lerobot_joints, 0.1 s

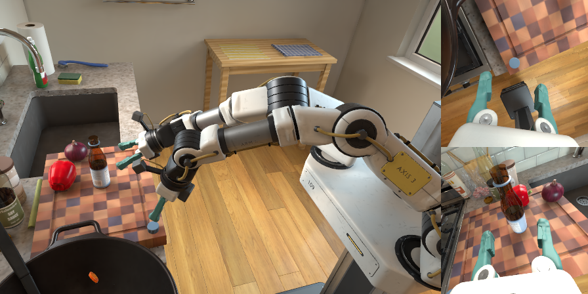R joints -19 58 -49 96 -34 -40 62, 655 -326 148, 89 -8 -45, -9 -100 0, 72. L joints -46 52 -28 66 28 49 159, 568 -119 150, 27 -16 -95, -59 -81 -3, 72. Torso joints 751. Camera 629 392 715, -28 -75 -60, -95 28 9
{"right_j1.pos": -19.3, "right_j2.pos": 57.8, "right_j3.pos": -48.6, "right_j4.pos": 95.8, "right_j5.pos": -34.3, "right_j6.pos": -39.8, "right_j7.pos": 62.1, "right_grip.pos": 100, "left_j1.pos": -46.0, "left_j2.pos": 52.4, "left_j3.pos": -27.7, "left_j4.pos": 65.7, "left_j5.pos": 28.5, "left_j6.pos": 49.3, "left_j7.pos": 159.5, "left_grip.pos": 100, "t1.pos": 751.5}

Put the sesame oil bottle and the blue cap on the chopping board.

{"right_j1.pos": -20.7, "right_j2.pos": 52.6, "right_j3.pos": -49.6, "right_j4.pos": 99.9, "right_j5.pos": -38.8, "right_j6.pos": -39.1, "right_j7.pos": 63.1, "right_grip.pos": 100, "left_j1.pos": -47.3, "left_j2.pos": 48.0, "left_j3.pos": -28.7, "left_j4.pos": 68.8, "left_j5.pos": 27.3, "left_j6.pos": 50.9, "left_j7.pos": 159.6, "left_grip.pos": 100, "t1.pos": 751.3}
